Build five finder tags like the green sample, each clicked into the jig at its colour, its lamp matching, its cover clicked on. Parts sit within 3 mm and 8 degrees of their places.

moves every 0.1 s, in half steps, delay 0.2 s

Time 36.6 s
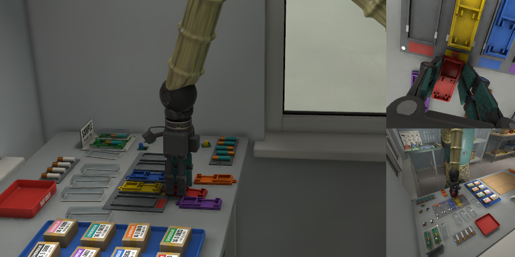C521 R488659575496600501525500597039e533494538

hold
R501496499
R501482499
R499466499
R490450495500498500500
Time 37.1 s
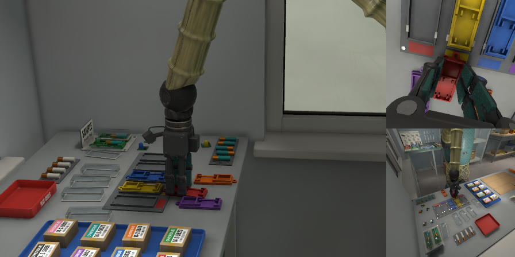C521 R488657575496600501525500597035e533493537

R478446493
R448466484500496497500e489496464
R418488474499494496500e465524461
R396502467499494496500e450540456
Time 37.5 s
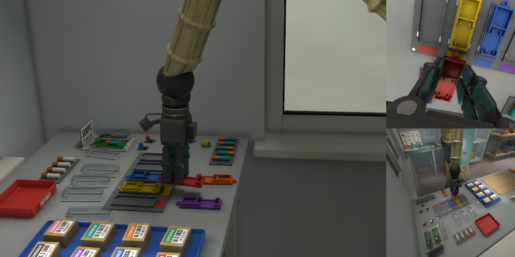C521 R485648574496600501524500597035e535489531

R393504467499494496500e450546459
R412516471500494497500e455550473
R438534478500496500500
R467536490
